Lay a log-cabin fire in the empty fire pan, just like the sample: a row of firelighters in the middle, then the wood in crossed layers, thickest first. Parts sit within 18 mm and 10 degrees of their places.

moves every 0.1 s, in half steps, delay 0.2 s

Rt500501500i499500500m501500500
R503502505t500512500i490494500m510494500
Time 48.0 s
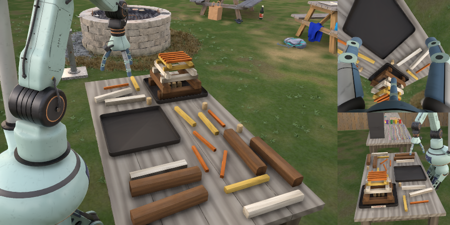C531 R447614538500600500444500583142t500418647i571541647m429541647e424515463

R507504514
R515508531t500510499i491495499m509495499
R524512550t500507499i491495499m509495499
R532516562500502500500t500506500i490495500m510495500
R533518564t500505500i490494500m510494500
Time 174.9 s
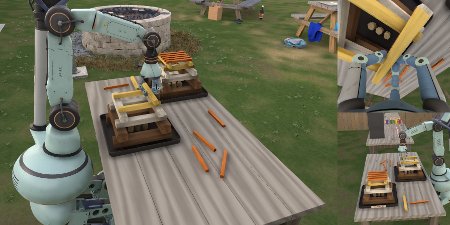C531 R481640529500600500594500534020t500474646i508511641m491511641e401556505

Rt500499501i513502504m488503504
R500496500m493501503
R500486500i504500502
R499474504t500499500i503501501m497501501
R494466517
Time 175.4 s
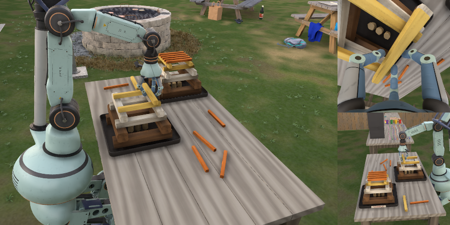C531 R481639529500600500594500535042t500470647i524514646m476515646e401556505

R484462537i502501500m498501500
R475464566
R469470589m499500500
R470482602
R471496604
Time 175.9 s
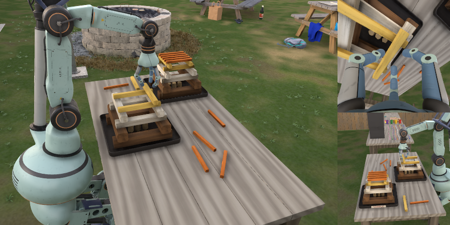C531 R476630542500600499594500534046t500469647i527516647m473516647e400556503

R474512609501500502500
R476524607501502502500
R479534604501502504500
R479540606
R481542605501502502500
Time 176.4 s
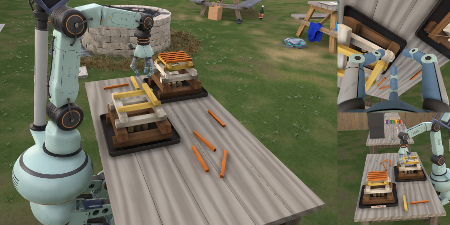C531 R469633570499600499594502534046t500469647i527516647m473516647e411558509

R479542604
R479542604501502502500
R479542604
R479542604501502502500
R477540604
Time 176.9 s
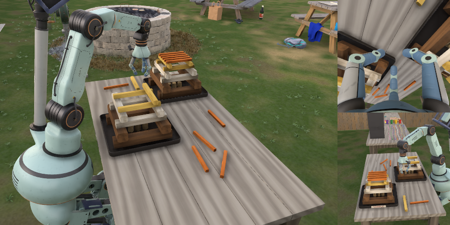C531 R464643596497600498595503532046t500469647i527516647m473516647e419564523

R478540602499500502500
R478542602499500502500
R477546604501502502500
R476548601501502502500
R477552597501502502500
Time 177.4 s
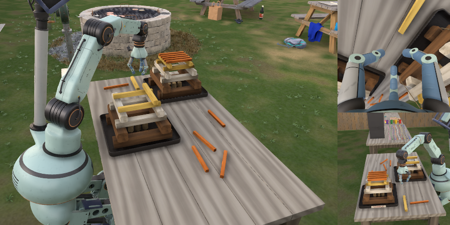C531 R458654623496600497595505531046t500469647i527516647m473516647e425576545

R478554593
R482558586
R483558572502500501500
R489548549
R492534529
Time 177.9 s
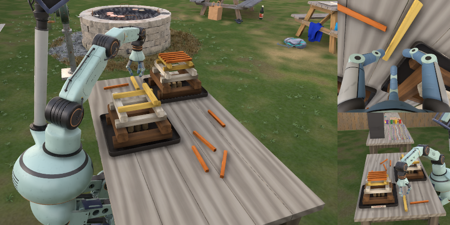C531 R452668648494600497595507530046t500469647i527516647m473516647e425599567

R497518512
hold
R502500501
hold
hold
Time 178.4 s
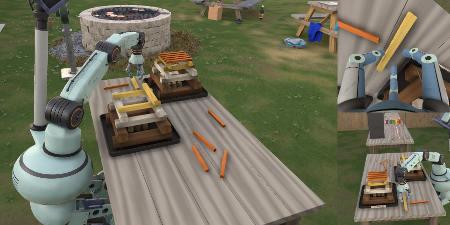C531 R451674654494600498595507530046t500469647i527516647m473516647e425609573

R498520501
R495538503
R497546503
R499540502t500506500i495497500m505497500
R500530500t500512500i490494500m510494500
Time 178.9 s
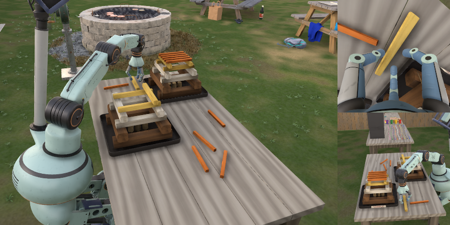C531 R450680654494600498595507530046t500469647i527516647m473516647e425610574

R500520500t500511500i490494500m510494500
Rt500506498i492495497m508495497
Rt500514493i483490490m517489490
R500502500t500521488i476485483m524485483
Ri481486486m520486486
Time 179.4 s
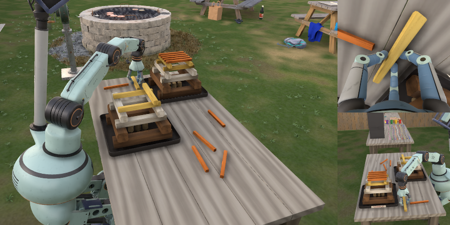C531 R450685654494600498595507530026t500477647i517511646m483511646e425611574

R500498500t500523489i485485489m516485488
R500490500m513485490
R501480496
R502470476
R502464453t500520490i489486491m510486491
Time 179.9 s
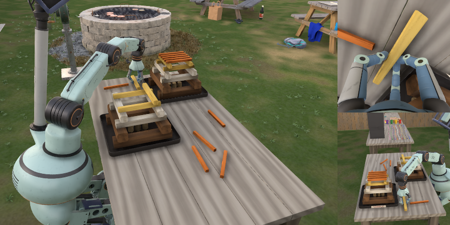C531 R450683654494600498595507530015t500479646i506511642m495511642e425610574

R503452431t500519491i491487492m509487492
R505446417t500518492i492488493m508488493
R507442409m507488493
R508442407t500517493i493488494
R506442406i493489494m506489494
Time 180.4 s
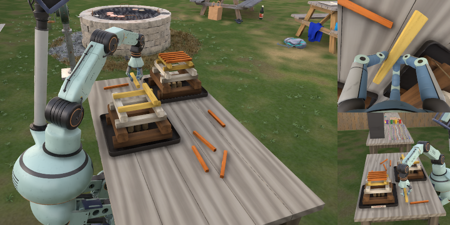C531 R451671635494600499595506530015t500478646i506511642m495511642e425587557

R505442408i494489494
R504442406t500516493i494490495m505489495
R504444404498498501500i495490495m505490495
R504444406i496490496m504490496
R504446406t500515493
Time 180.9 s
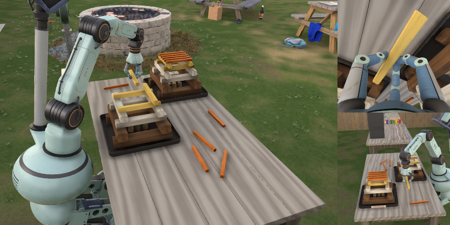C531 R453655610494600499595506531015t500478646i506511642m494511642e421569535

R502446403i496491496
R500448405t500514494m503491496
R498448402i497491496
R498452402
R497456400498498499500
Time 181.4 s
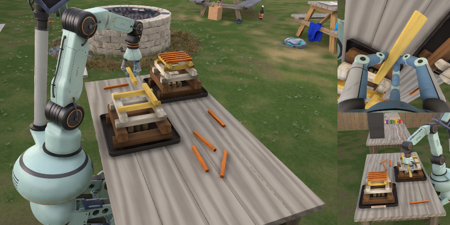C531 R453641584494600499595507531015t500478646i506511642m494511642e412559513

R495460400
R496462396
R494466395t500515493i496490496m504490496
R496472396
R496478394
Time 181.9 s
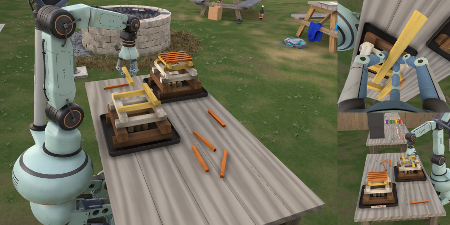C531 R451631556494600499595506532015t500478646i506511642m494511642e397555494

R499486390498498501500
R501494391
R503504400
R503514416
R503518439
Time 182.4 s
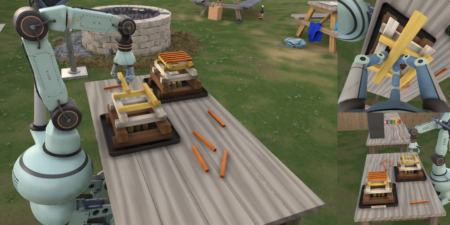C531 R451629530493600499594507533015t500478646i506511642m494511642e380556491

R503516464
R502508484
R501502496
hold
hold
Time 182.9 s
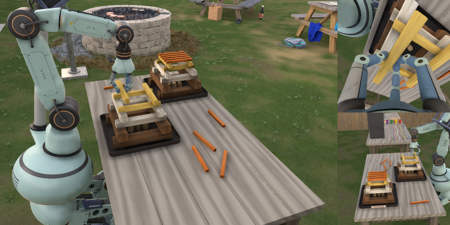C531 R451632519493600498594507533015t500478646i506511642m494511642e373557497

R500514500
R499530498
R499532498
R498526499500498500500
R500518500
R500512500i496491496m504491496
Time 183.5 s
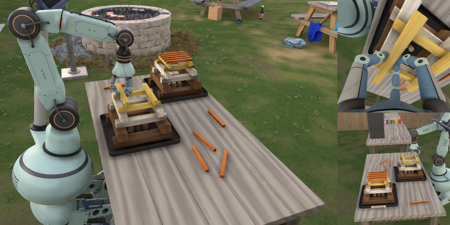C531 R451637518493600497594507533015t500478646i506511642m494511642e373557497

R500508500t500510496i501494499m499494499
R500506500t500500499i511500503m489500503
Rt500493500i518504504m482504504
Rt500492500i517506504m481504504
Rt500493500i515504503m484504503
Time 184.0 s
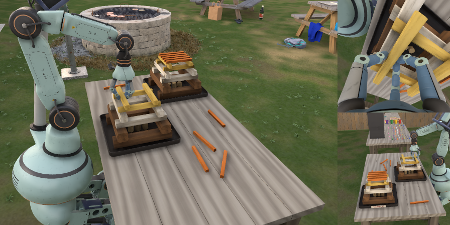C531 R451640518493600497594507534021t500477646i511512643m489512643e374557497

Rt500497500i506501501m494502501
R500498500t500500501i501499500m499500500
R500488500t500501500
R501476502t500505500i496498500m505498500
R511464507t500506498i493496498m508496498
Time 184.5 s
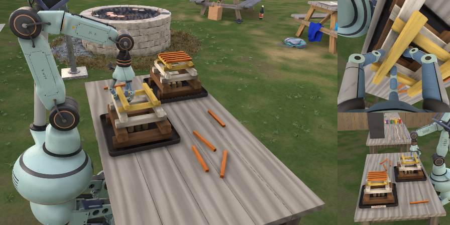C531 R451640518493600497594507534045t500470647i527515647m473515647e374557497

R523454514t500503500i497498500m503498500
R548448521t500506498i492496497m507496497
R572448527t500499501i501501501m499501501
R592458522
R602472514501502498500
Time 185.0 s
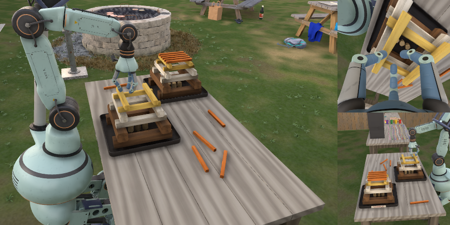C531 R458629522493600497594507533029t500477645i519511645m480511645e382556499

R605492500
R604510488501502498500
R602524475501502496500
R595532467
R589538459501502496500
